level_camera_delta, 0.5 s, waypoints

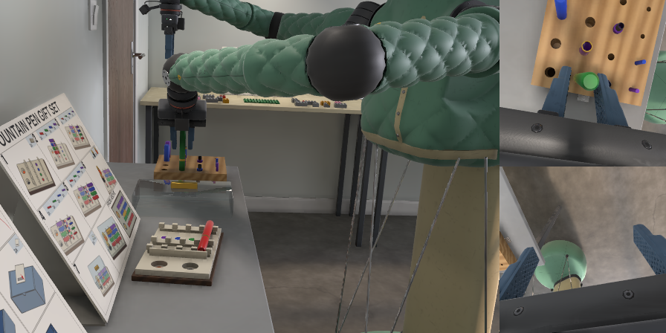R -248 116 1819, 0 100 0, -8 0 100, 110. L -150 302 1364, -4 88 48, 100 -1 9, 28. Camera 422, 1 25 97, 100 -5 0

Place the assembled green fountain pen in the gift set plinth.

R499501501 L499510499532514501500
